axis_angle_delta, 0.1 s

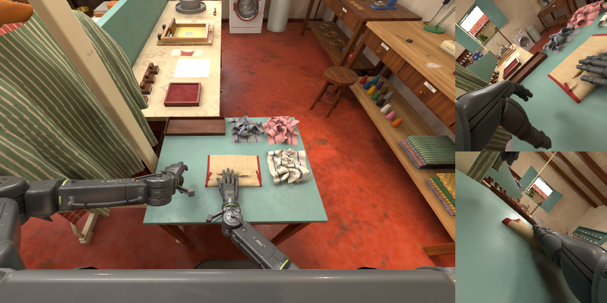R 438 9 772, 46 6 -89, 89 0 46, 25, tips 46 87 62, 22 121 81, 3 129 86, -15 121 83, -33 103 72. L 428 168 893, 9 0 -100, -100 0 -9, 75, tips 13 5 105, 20 -83 105, 6 -83 105, -8 -34 56, -18 -32 50. Base. Head 0 54. Camera 125 1 1500, 58 0 -81, 0 -100 0

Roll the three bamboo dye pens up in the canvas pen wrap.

right position: 0.0 -0.1 1.0; rotation: -0.09 1.00 0.00 0.5; gripper: 2.5; thumb: 0.0 0.0 0.0; index: 0.0 0.0 0.0; middle: 0.0 -0.1 0.1; ring: 0.0 -0.2 0.2; little: 0.0 0.0 0.0
left position: 0.0 0.0 0.0; thumb: 0.0 0.0 0.0; index: 0.0 0.0 0.0; middle: 0.0 0.0 0.0; ring: 0.0 0.0 0.0; little: 0.0 0.0 0.0
base: 0.0 0.0 0.0
head: 0.1 0.0
